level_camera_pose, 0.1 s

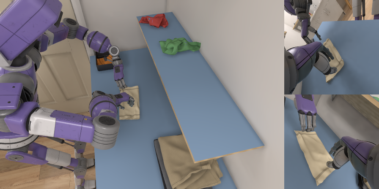R -120 863 652, 20 98 7, 77 -21 60, 28, tips 15 26 124, 21 69 126, 4 69 125, -13 69 121. L -154 887 844, 28 96 -3, 3 2 100, 30, tips 15 -24 124, 21 -69 125, 4 -69 125, -13 -70 122. Base. Camera 1700, -2 76 65, 100 3 0
R470716413520598507577479560028t500500500i500500500m500500500r500500500 L461722461528596497503502600030t500500500i500500500m500500500r500500500 B500500500

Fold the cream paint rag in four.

R472715419519598507568482571028i500500499 L461722461528596498497503600030
